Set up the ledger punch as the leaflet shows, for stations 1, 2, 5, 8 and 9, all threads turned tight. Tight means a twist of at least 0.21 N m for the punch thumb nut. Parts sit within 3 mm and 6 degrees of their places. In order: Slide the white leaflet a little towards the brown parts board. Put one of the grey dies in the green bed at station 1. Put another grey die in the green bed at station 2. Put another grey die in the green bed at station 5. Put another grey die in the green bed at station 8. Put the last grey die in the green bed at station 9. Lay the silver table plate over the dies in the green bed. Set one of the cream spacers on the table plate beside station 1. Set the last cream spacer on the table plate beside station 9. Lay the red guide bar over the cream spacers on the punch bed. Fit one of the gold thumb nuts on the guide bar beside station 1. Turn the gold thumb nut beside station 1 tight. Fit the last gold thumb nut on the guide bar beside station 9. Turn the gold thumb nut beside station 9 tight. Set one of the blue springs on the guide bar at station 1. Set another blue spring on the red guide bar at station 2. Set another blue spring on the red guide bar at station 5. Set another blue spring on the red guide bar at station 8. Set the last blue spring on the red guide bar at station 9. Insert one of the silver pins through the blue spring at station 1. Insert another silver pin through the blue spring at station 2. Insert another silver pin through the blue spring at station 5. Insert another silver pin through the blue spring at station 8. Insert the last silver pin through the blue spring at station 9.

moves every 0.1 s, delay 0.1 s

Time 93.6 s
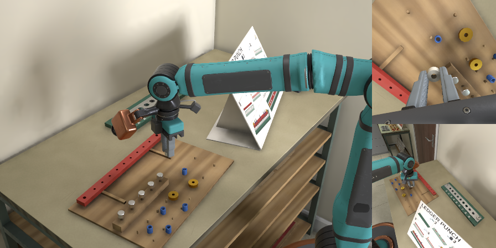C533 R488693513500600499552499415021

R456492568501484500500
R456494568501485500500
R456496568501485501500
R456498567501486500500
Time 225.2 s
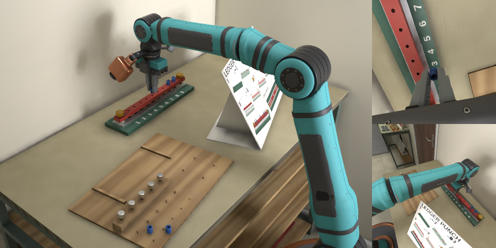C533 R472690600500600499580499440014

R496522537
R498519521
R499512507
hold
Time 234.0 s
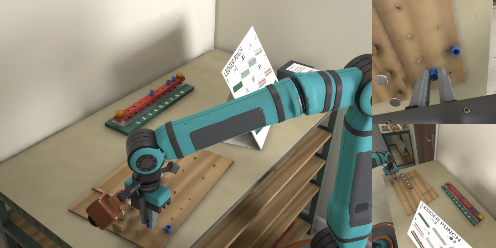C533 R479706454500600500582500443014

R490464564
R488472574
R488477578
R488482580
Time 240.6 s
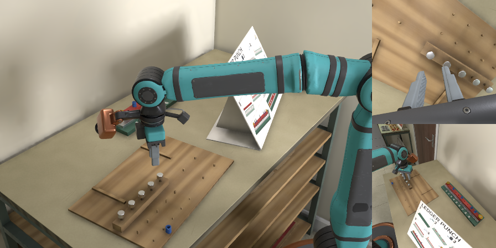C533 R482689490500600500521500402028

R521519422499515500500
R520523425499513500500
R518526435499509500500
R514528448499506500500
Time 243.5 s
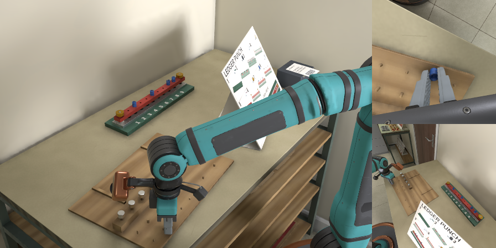C533 R492713452500600500500500400014

R498470513500498500500
R493462528500497500500
R487460547500493500500
R482465561500490500500
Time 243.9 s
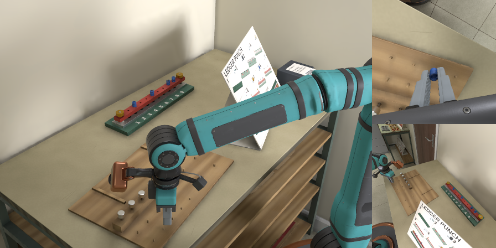C533 R491705456500600499502500400014

R480472570501487500500
R479477574501485500500
R479481576501484500500
R478485577501482500500
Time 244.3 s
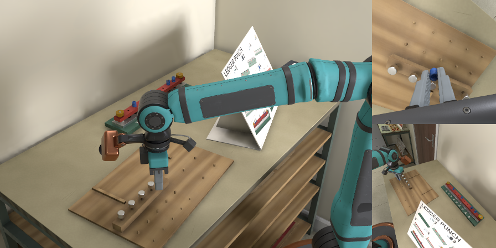C533 R484694478500600499515499401014

R478487577501481500500
R478489577501481500500
R478491577501480500500
R478493578501480500500
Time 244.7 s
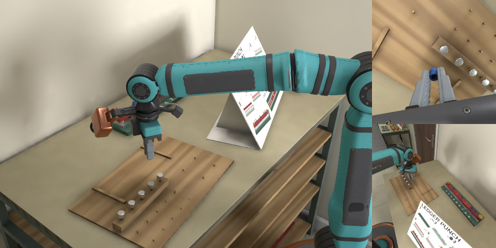C533 R476689504500600499537499407014

R477494578501480500500
R477496578501480500500
R477498578501481500500
R478500577501481500500
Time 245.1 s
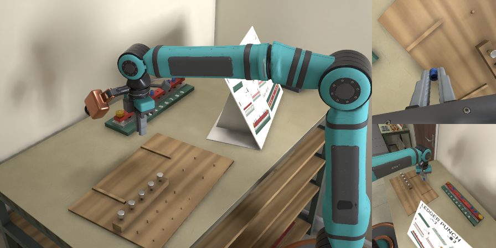C533 R468687531500600499558499418014

R478502577501483501500
R478505577501484501500
R478509576501486500500
R479513573501487500500
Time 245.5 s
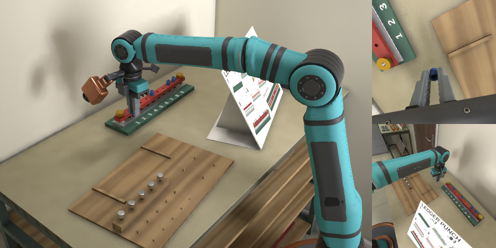C533 R459688557500600499574500432014

R482518563501491500500
R486521551500494500500
R491521533
R495519518
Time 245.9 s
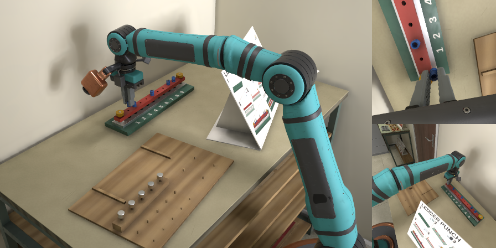C533 R452694580500600499582499442014

R498511506
R500504501
R501500500
hold
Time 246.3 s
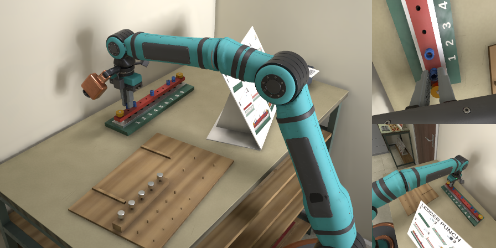C533 R451699585500600499582499443014

hold
R501501500
R501504500
R501505500
R501504500
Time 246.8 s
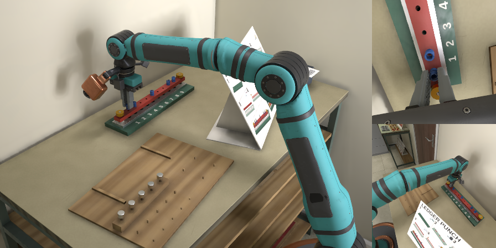C533 R451700585500600499582499443014

R501502500501500501500
R501501500
hold
R501500500500500500500
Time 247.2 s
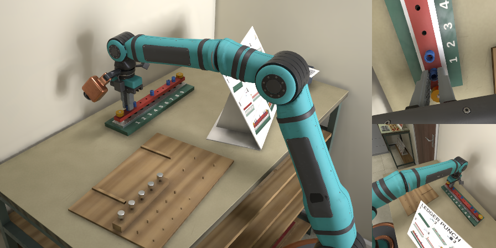C533 R451701585500600500582500443014

hold
hold
R501500500500500500514
hold
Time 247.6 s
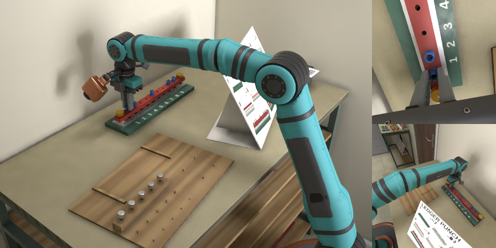C533 R451701585500600500582500443014

hold
hold
R501493499
R501484499
R503473493
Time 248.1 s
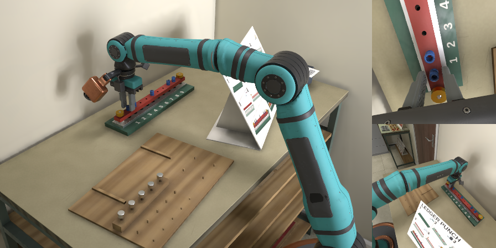C533 R451701585500600500582500443028

R508466481
R515465463
R521469446
R526476434
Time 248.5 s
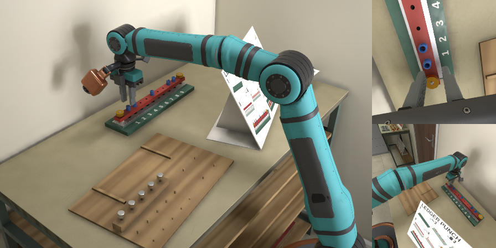C533 R453692580500600500582500443028

R527483428
R528488426500500500504
R528492426
R528495426499500500500
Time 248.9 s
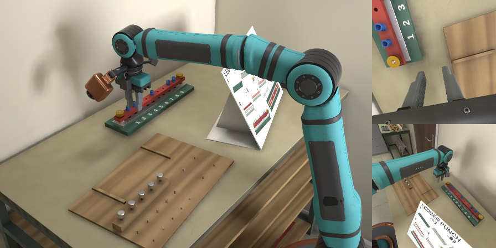C533 R462685556500600501582500443032

R529498426
R529501426
R529505425
R528509427
